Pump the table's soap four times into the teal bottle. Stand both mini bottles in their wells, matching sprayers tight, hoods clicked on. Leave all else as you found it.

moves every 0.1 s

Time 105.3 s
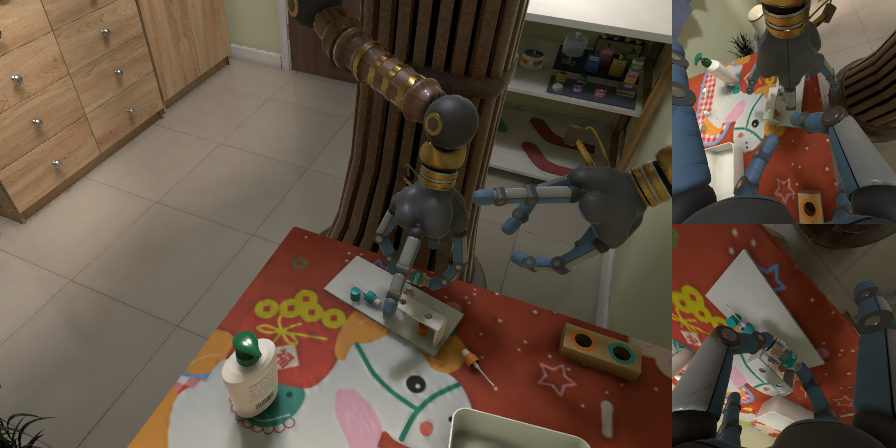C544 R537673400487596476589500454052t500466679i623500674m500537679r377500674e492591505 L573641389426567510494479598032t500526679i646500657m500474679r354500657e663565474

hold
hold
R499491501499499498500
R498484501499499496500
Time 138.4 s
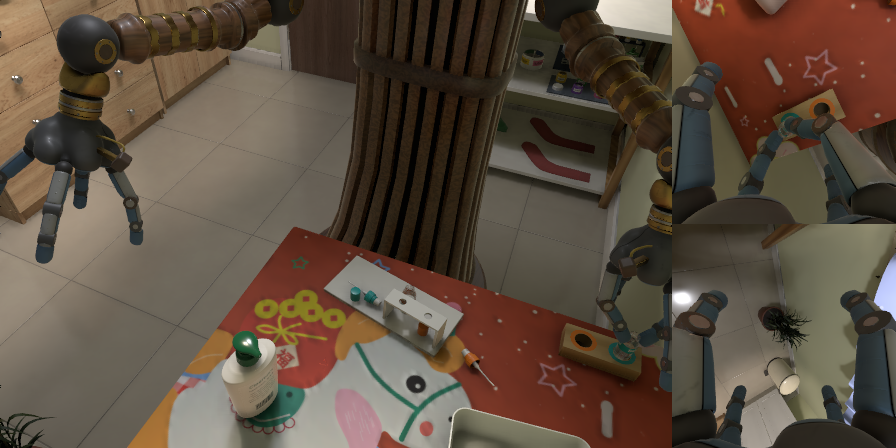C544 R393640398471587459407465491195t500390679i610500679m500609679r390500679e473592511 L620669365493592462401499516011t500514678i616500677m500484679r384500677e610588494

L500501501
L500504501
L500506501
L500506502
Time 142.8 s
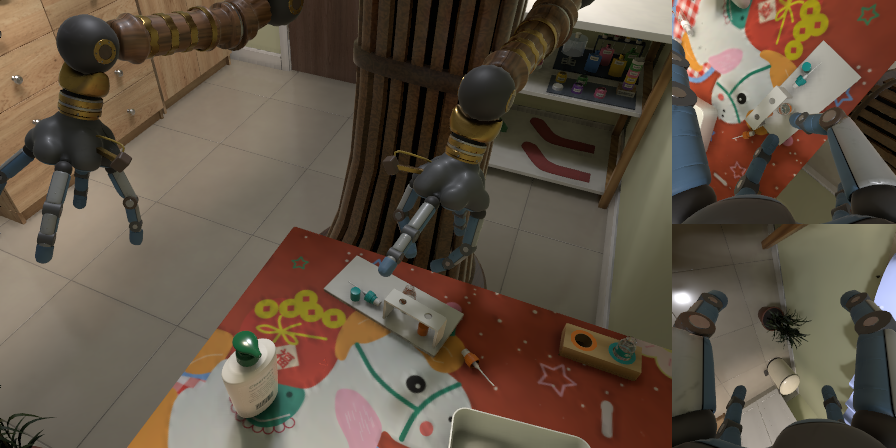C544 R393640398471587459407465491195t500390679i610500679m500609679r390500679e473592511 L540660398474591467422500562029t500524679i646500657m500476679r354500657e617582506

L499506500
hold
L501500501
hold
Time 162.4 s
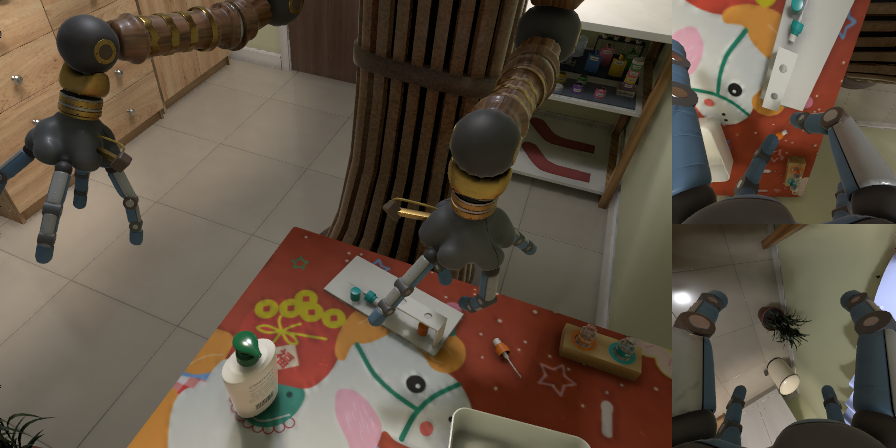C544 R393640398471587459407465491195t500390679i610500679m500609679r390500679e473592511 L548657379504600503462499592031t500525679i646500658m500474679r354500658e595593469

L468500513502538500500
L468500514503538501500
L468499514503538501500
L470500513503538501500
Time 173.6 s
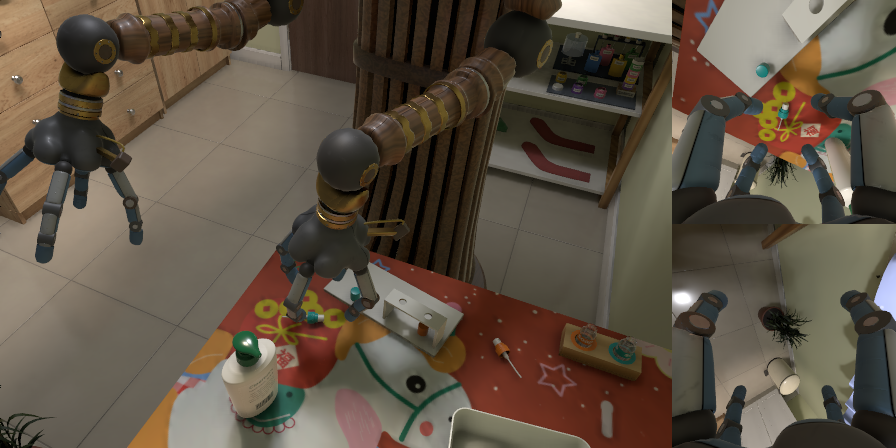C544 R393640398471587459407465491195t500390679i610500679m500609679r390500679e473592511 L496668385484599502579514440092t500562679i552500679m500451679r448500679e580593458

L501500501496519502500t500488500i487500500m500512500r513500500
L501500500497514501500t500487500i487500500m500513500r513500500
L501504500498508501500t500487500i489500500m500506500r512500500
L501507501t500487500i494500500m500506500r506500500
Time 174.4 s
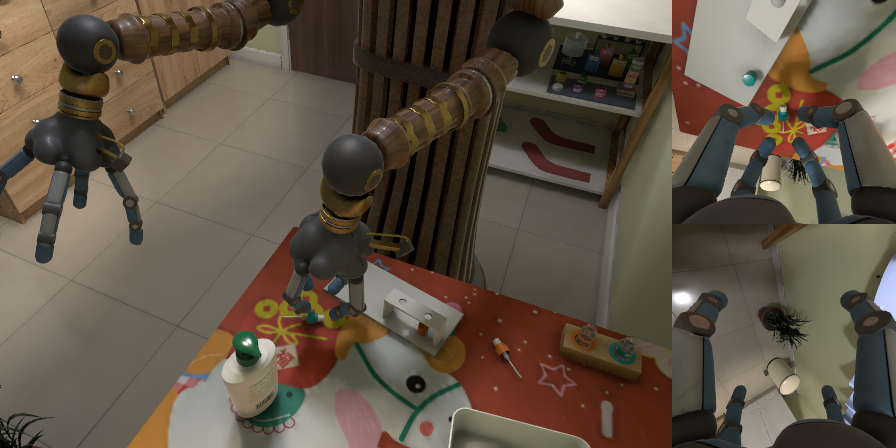C544 R393640398471587459407465491195t500390679i610500679m500609679r390500679e473592511 L496671385483598501567512426049t500538677i530500677m500470677r470500677e581593459

Lt500494499i498500499m500502499r503500499
Lt500493499i496500498m500504498r504500498
hold
Lt500501501i505500502m500495502r495500502
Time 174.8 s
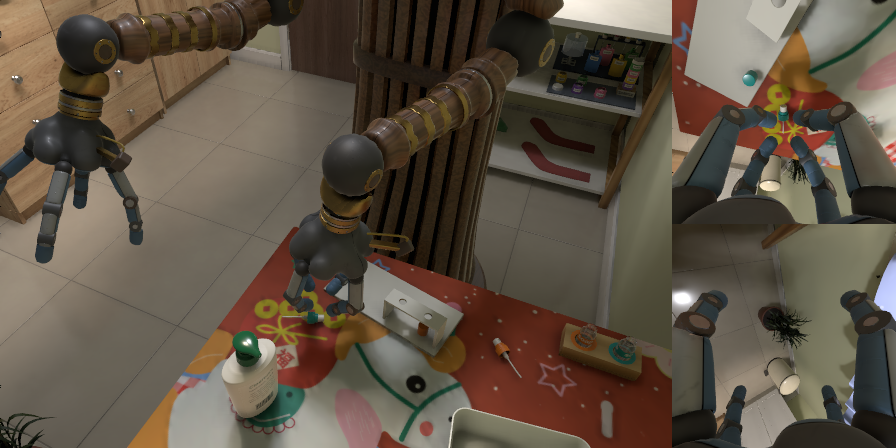C544 R393640398471587459407465491195t500390679i610500679m500609679r390500679e473592511 L496671385483598501567512426039t500531677i527500676m500473676r473500676e581593459

L500501501
L500510501
L499519501500501500500
L499523501
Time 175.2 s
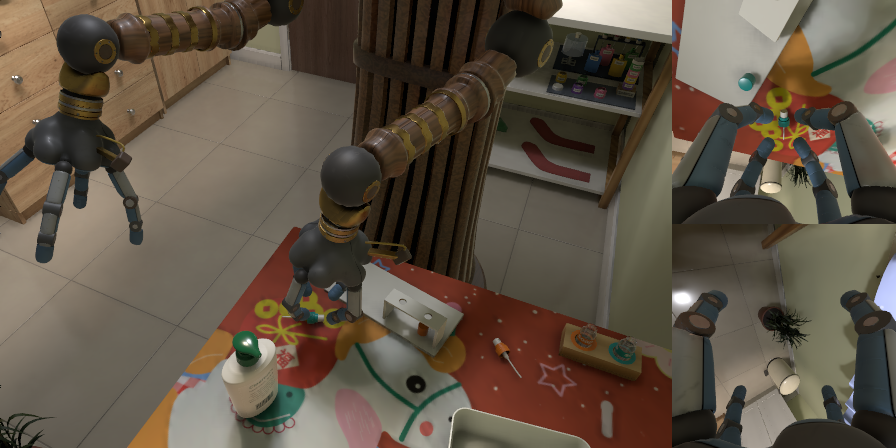C544 R393640398471587459407465491195t500390679i610500679m500609679r390500679e473592511 L495677386483599501566512426049t500534678i534500679m500466679r466500679e580593459

L499523501
L499518501
L499512501
L500506501
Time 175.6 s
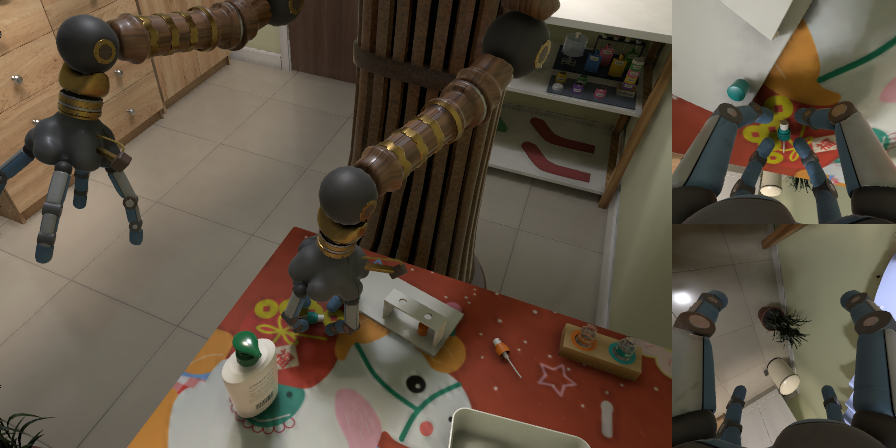C544 R393640398471587459407465491195t500390679i610500679m500609679r390500679e473592511 L494684386483598501566512426049t500534678i534500679m500466679r466500679e578593458

hold
Lt500501501
Lt500499501i498500500m500502500r503500500
Lt500496501i495500500m500504500r505500500
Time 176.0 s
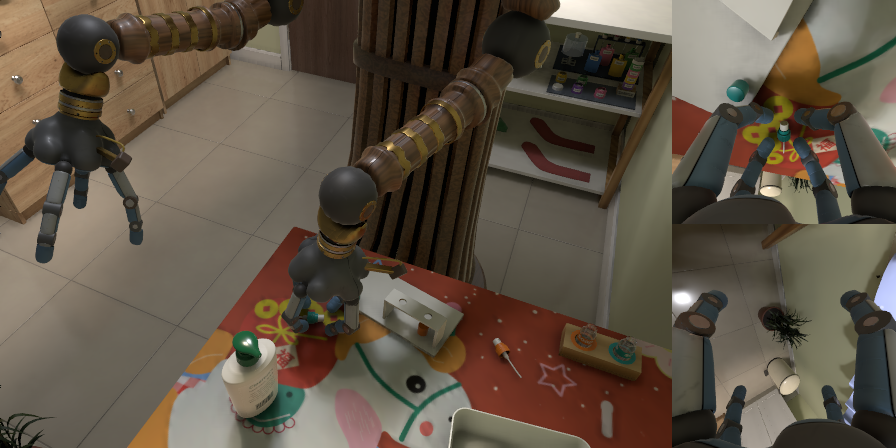C544 R393640398471587459407465491195t500390679i610500679m500609679r390500679e473592511 L494684386483599501566512426048t500534679i533500679m500466679r467500679e578593458

Lt500496500
Lt500495500i495500500m500505500r505500500
Lt500495500i495500500m500505500r505500500
Lt500496500i495500500m500505500r505500500
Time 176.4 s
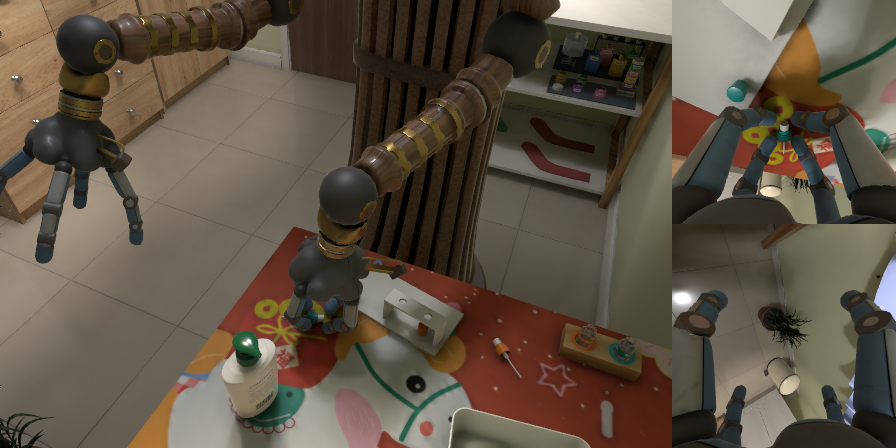C544 R393640398471587459407465491195t500390679i610500679m500609679r390500679e473592511 L494684386483599501566512426036t500527679i527500679m500472679r473500679e578593458

Lt500496500i495500500m500505500r505500500
Lt500495500i495500500m500505500r505500500
Li495500500m500505500r505500500
Lt500495500i495500500m500501500r501500500
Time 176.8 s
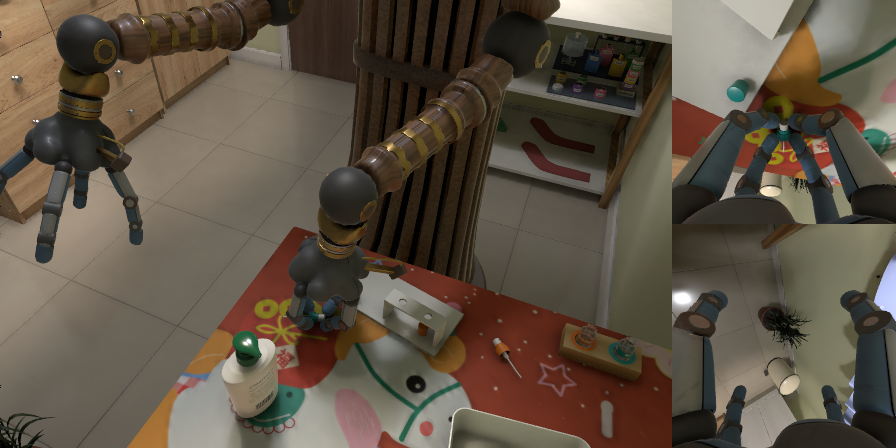C544 R393640398471587459407465491195t500390679i610500679m500609679r390500679e473592511 L494684386483598501566512426026t500522679i522500679m500476679r477501680e578593458

L501499500t500495500i495500500m500499500
Lt500495500i494500500
Lt500499499i497500498m500505498r505500498
Lt500497498i493501496m500510496r510500496
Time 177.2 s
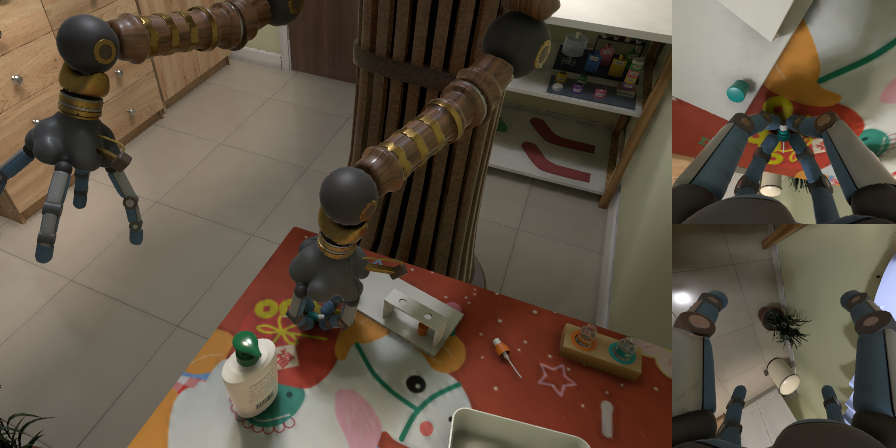C544 R393640398471587459407465491195t500390679i610500679m500609679r390500679e473592511 L494684386483598501566512426024t500519679i519499680m500476679r477500679e579593458

Lt500495496i489501493m500514494r514500494
Lt500494496r512499494
L500498501m498510495r510498495
L501492501i491501495m498509496
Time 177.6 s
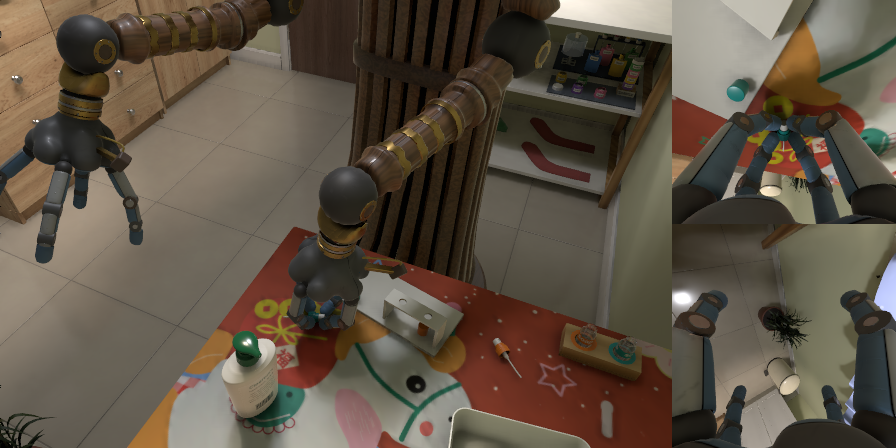C544 R393640398471587459407465491195t500390679i610500679m500609679r390500679e473592511 L494684386483598501566512426021t500519678i518500678m501478678r479501679e578593458

L501486501
L501483500
L500484500
L500490500
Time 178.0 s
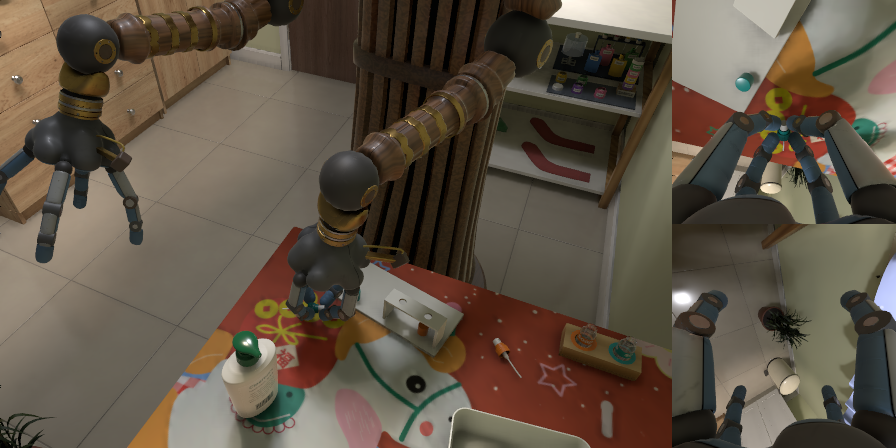C544 R393640398471587459407465491195t500390679i610500679m500609679r390500679e473592511 L494677386483598501566512426021t500519678i518500678m501478679r479501679e580593459

hold
hold
L502488500500498500500
L504478500500495501500
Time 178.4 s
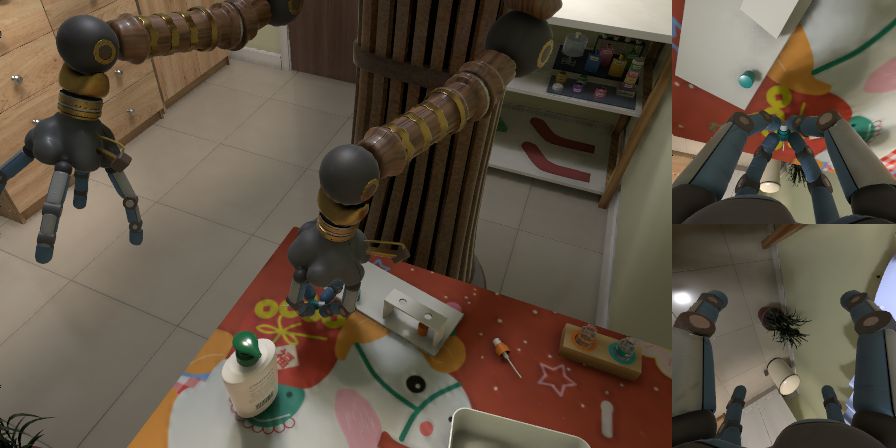C544 R393640398471587459407465491195t500390679i610500679m500609679r390500679e473592511 L495673385482598500568512427021t500519678i518500678m501478679r479501679e580593459

L511476500499486503500
L518478500499477505500
L527478498500470507500i491502495m497509495r509497495
L534479497500467509500e533500523
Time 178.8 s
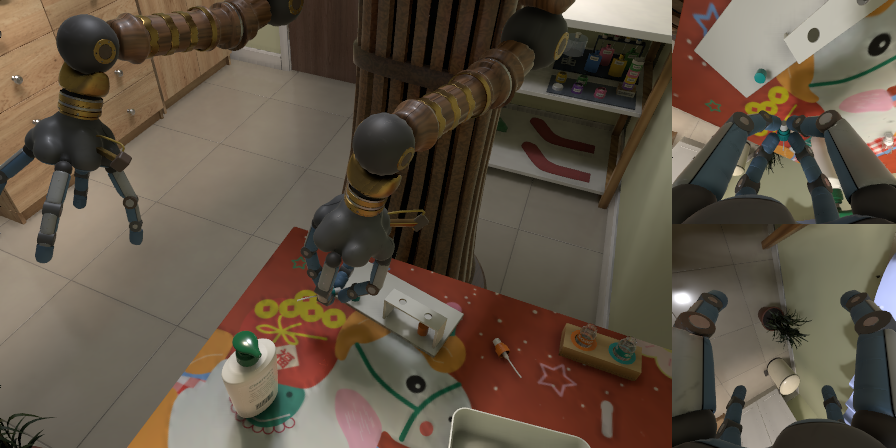C544 R393640398471587459407465491195t500390679i610500679m500609679r390500679e473592511 L503663384475597492588519457021t500519678i518500678m501478678r479501679e589593466

L538482497501466510500
L539485496502466511500
L540488495502466513500
L541491496503466514500
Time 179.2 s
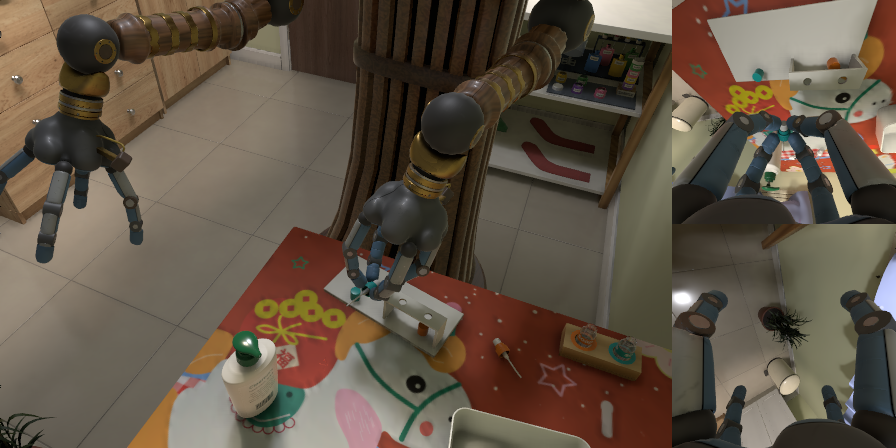C544 R393640398471587459407465491195t500390679i610500679m500609679r390500679e473592511 L520657382466592479593536507021t500519678i518500678m501478678r479501679e604592479

L542494496504467515500
L543496496505468515500
L543496496505468516500
L542496496505469517500i491503495r510496495
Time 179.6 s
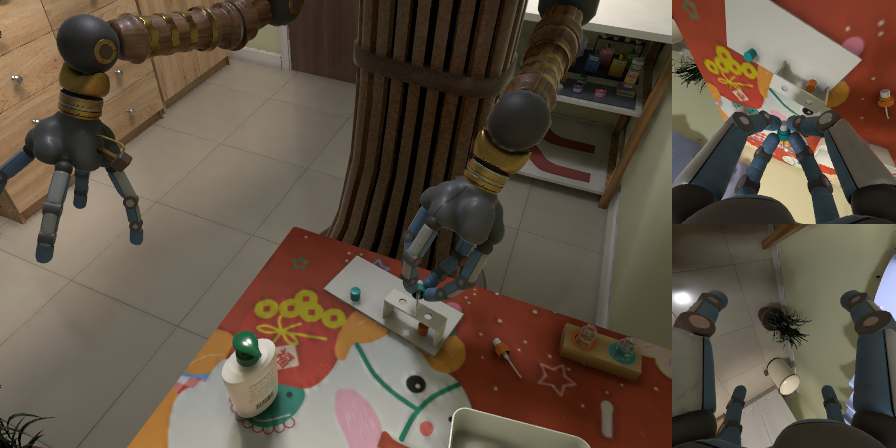C544 R393640398471587459407465491195t500390679i610500679m500609679r390500679e473592511 L539655379458585467567553552021t500519678i518500678m501478678r479501679e612588494

L542497496506470519500
L542497496507471520500
L542496496508472520500
L542496495508473521500
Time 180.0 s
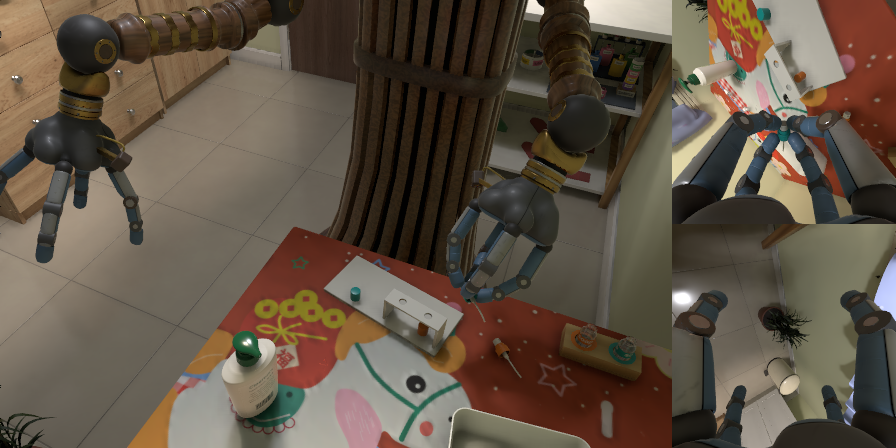C544 R393640398471587459407465491195t500390679i610500679m500609679r390500679e473592511 L555653377451577458526559577021t500519678i518500678m501478678r479501679e611584507

L542497495508474522500
L542496496509474523500
L542496496510475524500
L542497496510477524500e496500502
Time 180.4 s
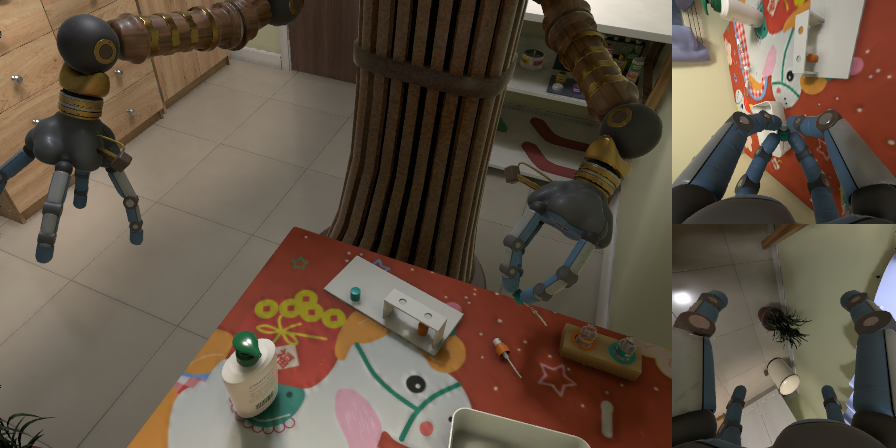C544 R393640398471587459407465491195t500390679i610500679m500609679r390500679e473592511 L575651373444564446467542584021t500519678i518500678m501478678r479501679e607582512

L542496495510478525500e503500499
L541496495511478526500e500502495
L541497495512479527500
L541497496512481527500
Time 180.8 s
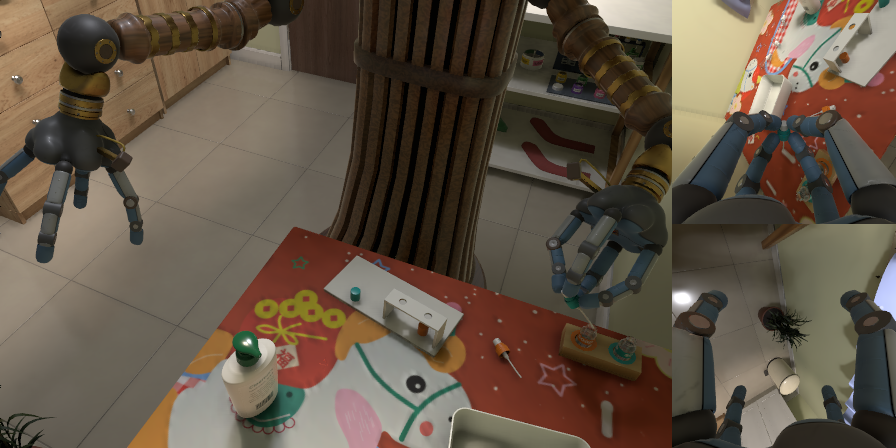C544 R393640398471587459407465491195t500390679i610500679m500609679r390500679e473592511 L594649370440551438431506572021t500519678i518500678m501478678r479501679e607583510

L541495496512482528500
L541495495512483528500
L540494495512485528500e490511473
L538494496512487528500
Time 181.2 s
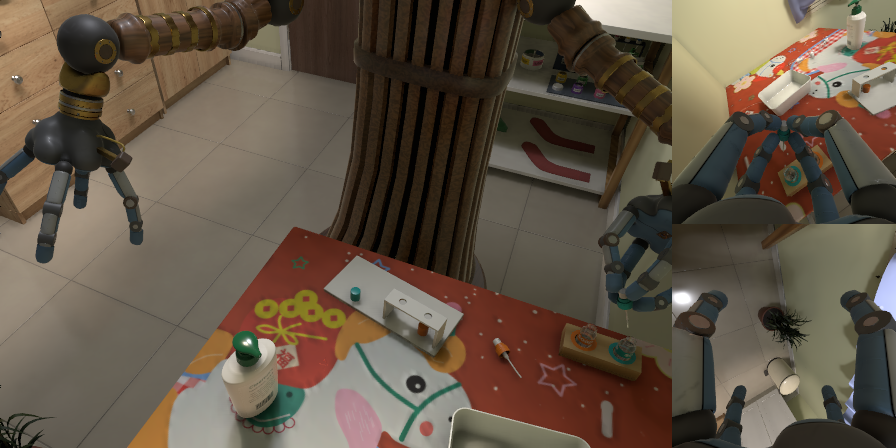C544 R393640398471587459407465491195t500390679i610500679m500609679r390500679e473592511 L612646368437536431423461550021t500519678i518500678m501478678r479501679e603587501

L531497497511489525500
L524501497510491522500
L516506498508493517500
L509511500505495512500i491504496m496509496
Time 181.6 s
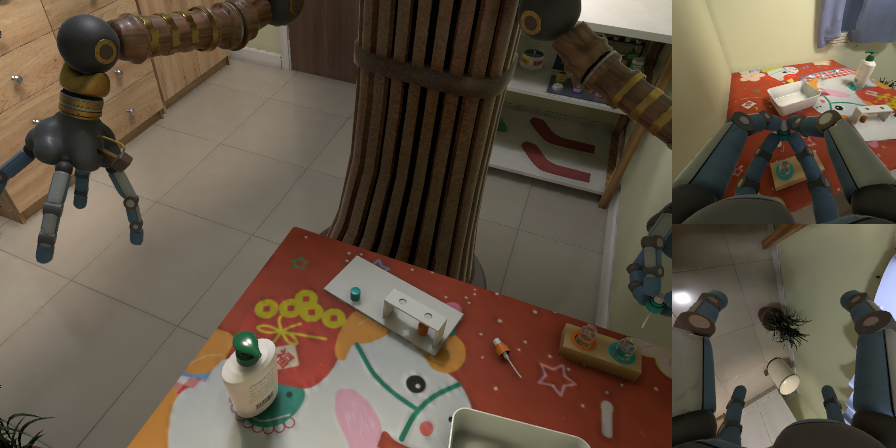C544 R393640398471587459407465491195t500390679i610500679m500609679r390500679e473592511 L621647366436526428435432533021t500519678i518500678m501478678r479501679e601590490

L504513501503498506500
L502512501
L500507501
L500502501
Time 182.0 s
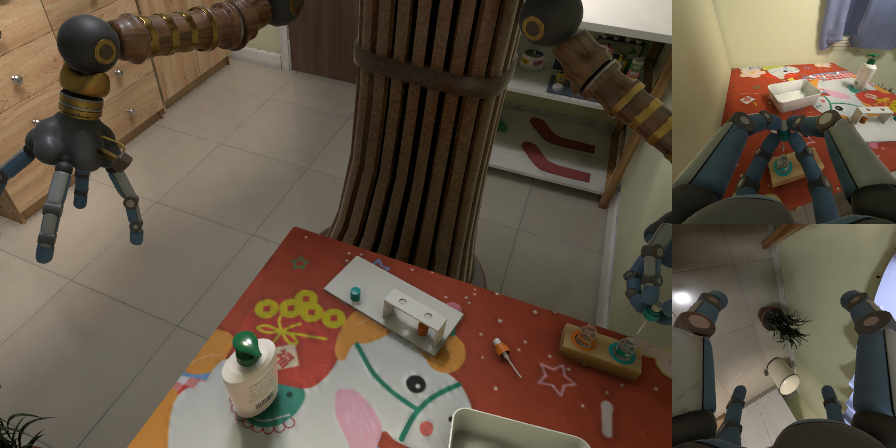C544 R393640398471587459407465491195t500390679i610500679m500609679r390500679e473592511 L622652366436525427437429531021t500519678i519500678m501478678r479501679e601591485

hold
hold
hold
hold
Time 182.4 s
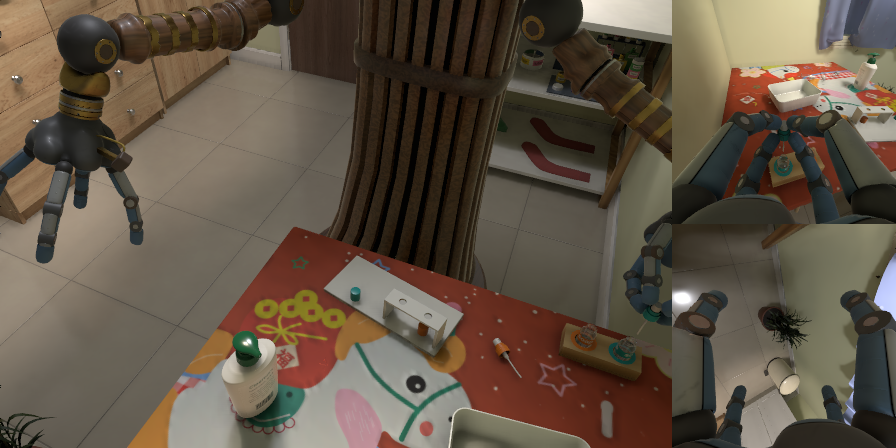C544 R393640398471587459407465491195t500390679i610500679m500609679r390500679e473592511 L622652366436526427436429531021t500519678i519500678m501478678r479501679e601591485

hold
L500502503499500501500
L501505504
L501506503
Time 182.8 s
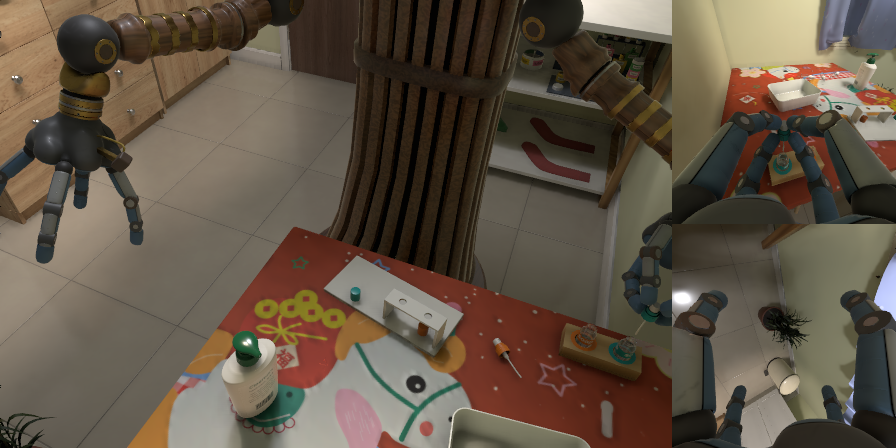C544 R393640398471587459407465491195t500390679i610500679m500609679r390500679e473592511 L623653367436524427437429532021t500519678i519500678m501478678r479501679e601592484

L500506502499500500500
L500507502
L500508501
L500509501
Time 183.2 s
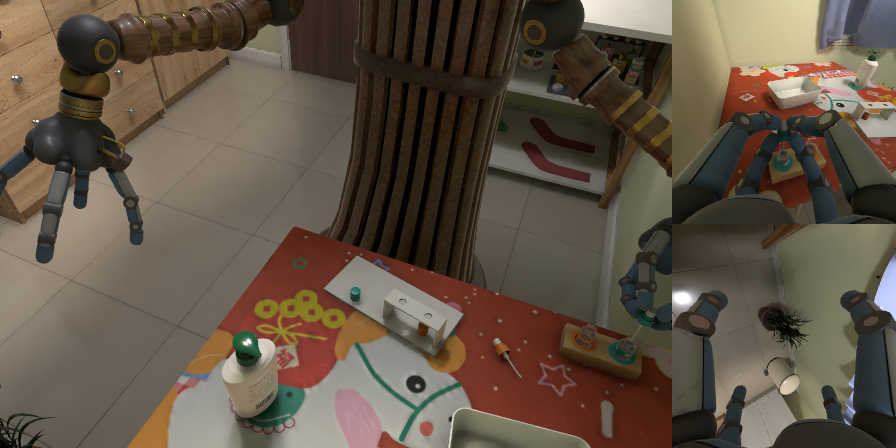C544 R393640398471587459407465491195t500390679i610500679m500609679r390500679e473592511 L623657367436524427437429532021t500519678i519500678m501478678r479501679e600592482

L500510501
L500511501
L500514501
L500515501
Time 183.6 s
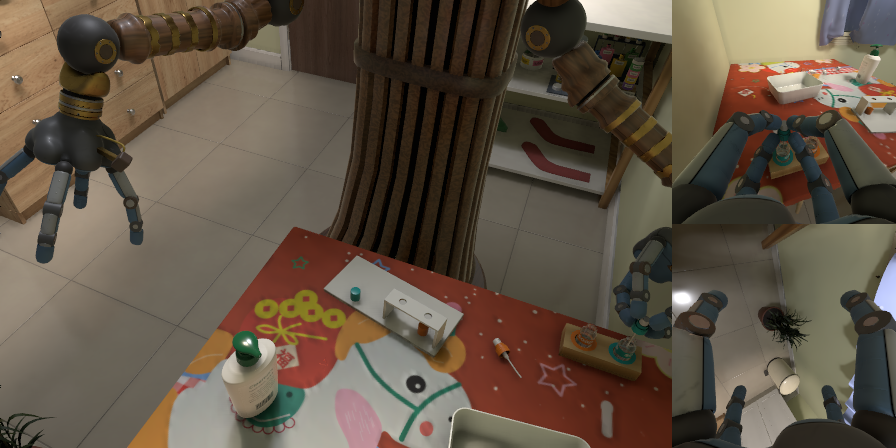C544 R393640398471587459407465491195t500390679i610500679m500609679r390500679e473592511 L622663367436523427437429532021t500519678i519500678m501478678r479501679e600593477

L500514500
L500513501
L500510501
L500507501
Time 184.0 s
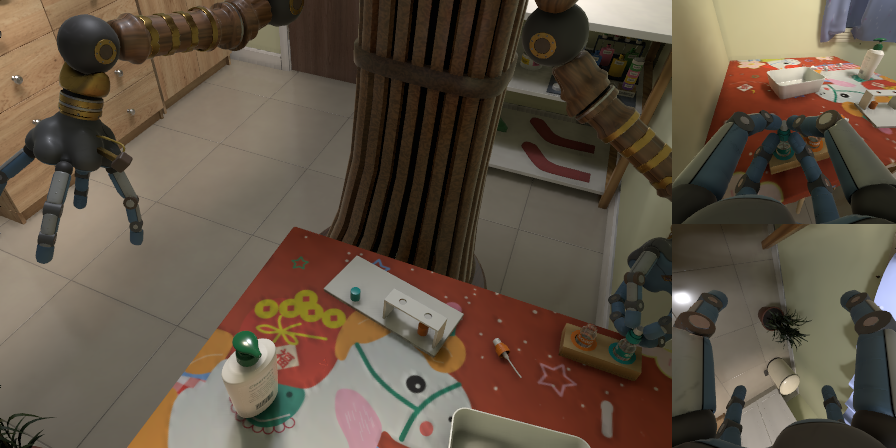C544 R393640398471587459407465491195t500390679i610500679m500609679r390500679e473592511 L622668367436523427437429532021t500519678i518500678m501478678r479501679e598593470

L500505501
L500503501
L500503501i490502495r509496496
hold
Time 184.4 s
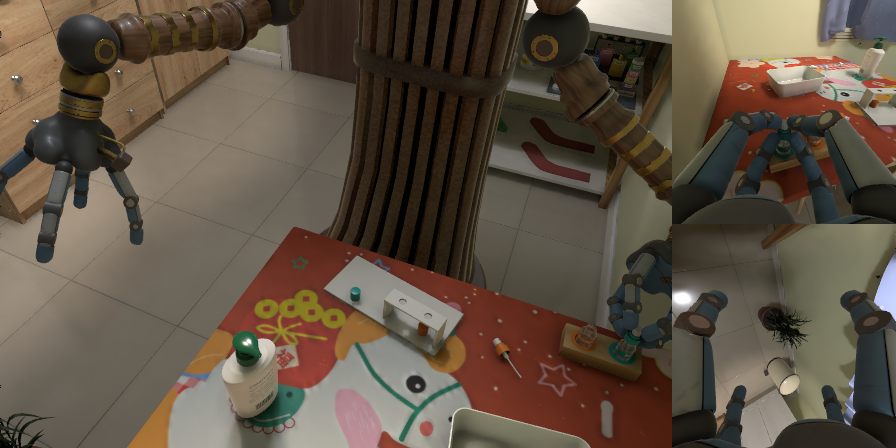C544 R393640398471587459407465491195t500390679i610500679m500609679r390500679e473592511 L622669367436523427437429533021t500520678i519501679m501479678r479502679e598593467

hold
Lm495507496
hold
hold
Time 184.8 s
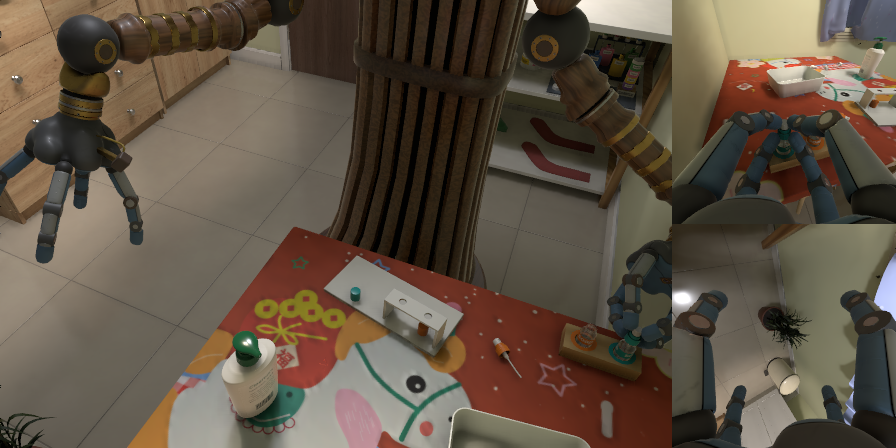C544 R393640398471587459407465491195t500390679i610500679m500609679r390500679e473592511 L622669367436523427437429533021t500520678i519501679m501479678r479502679e598593467

hold
hold
hold
L500500501500500500500
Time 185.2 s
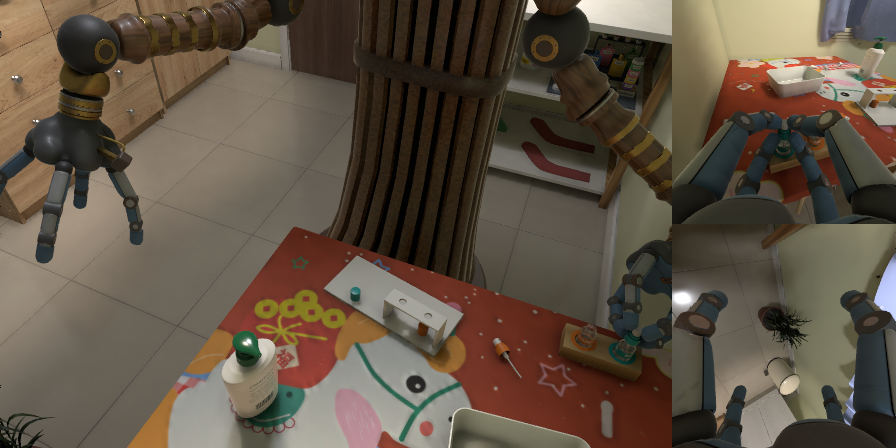C544 R393640398471587459407465491195t500390679i610500679m500609679r390500679e473592511 L622669367436523427437429533021t500520678i519501679m501479678r479502679e598593467

hold
Lt501492496i490502494m495507497r508496496
L500500501
L500499501500500500500
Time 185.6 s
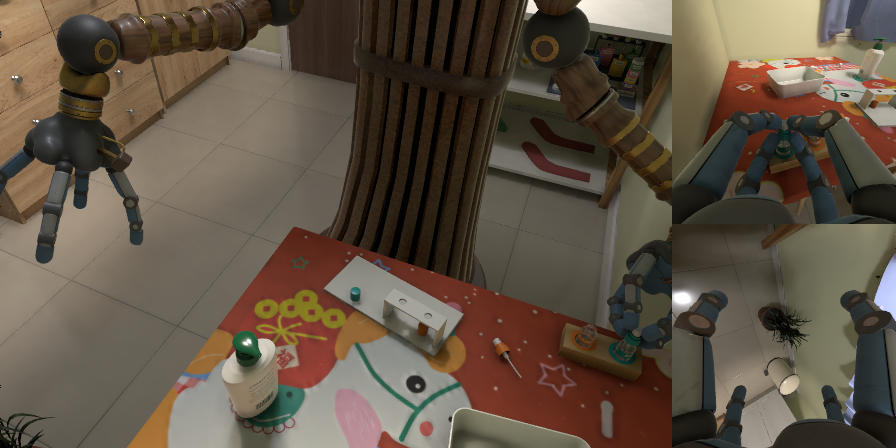C544 R393640398471587459407465491195t500390679i610500679m500609679r390500679e473592511 L622669367436523427438429533021t500519678i519501678m501478678r479501679e598593467

hold
hold
hold
L500499501
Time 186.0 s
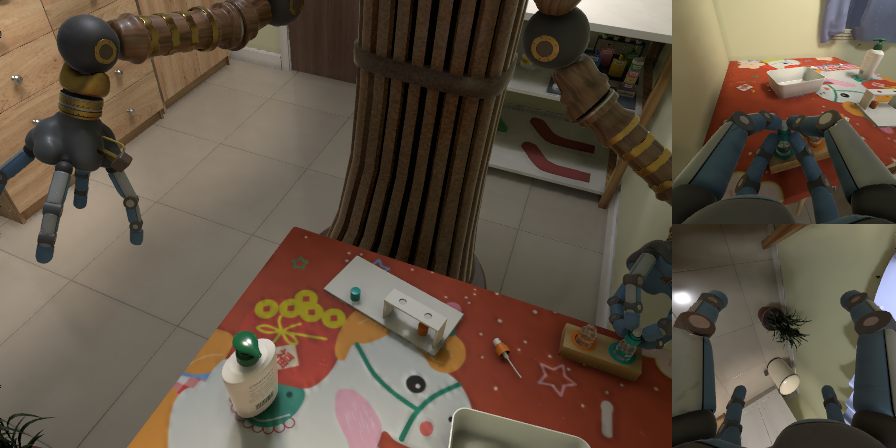C544 R393640398471587459407465491195t500390679i610500679m500609679r390500679e473592511 L622669367436522427438429533021t500519678i518500678m500478679r479501679e598593467

hold
hold
hold
hold
